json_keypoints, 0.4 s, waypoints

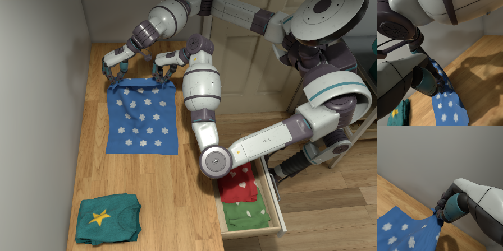R 890 -117 1091, 16 2 -99, 98 10 16, 0, tips 20 46 153, 30 62 154, 8 63 155. L 682 -118 1091, 15 -3 -99, -97 20 -16, 0, tips 20 -47 154, 29 -64 155, 4 -59 153. Base. Camera 726 866 2019, -11 -60 -79, -99 11 5
{"right": {"points": [870.1, -119.0, 1209.5, 879.8, -118.0, 1089.5, 899.4, -116.0, 1092.7], "thumb": [20.1, 46.2, 153.5], "index": [30.5, 62.2, 154.1], "middle": [8.0, 62.9, 154.8]}, "left": {"points": [663.9, -114.1, 1209.5, 672.7, -115.7, 1089.4, 692.0, -119.7, 1092.5], "thumb": [20.2, -47.5, 153.7], "index": [29.0, -64.4, 155.4], "middle": [4.1, -59.0, 153.2]}, "base": [0.0, 0.0, 0.000]}

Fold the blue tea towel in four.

{"right": {"points": [873.3, -148.2, 1181.1, 880.5, -147.9, 1060.9, 900.2, -145.9, 1063.7], "thumb": [25.5, 82.2, 137.5], "index": [28.1, 41.7, 143.4], "middle": [7.2, 50.0, 147.8]}, "left": {"points": [666.5, -144.3, 1181.2, 672.9, -145.2, 1061.0, 692.3, -149.2, 1063.7], "thumb": [26.0, -83.9, 137.1], "index": [28.6, -38.2, 143.4], "middle": [6.7, -49.6, 147.7]}, "base": [0.0, 0.1, 0.000]}
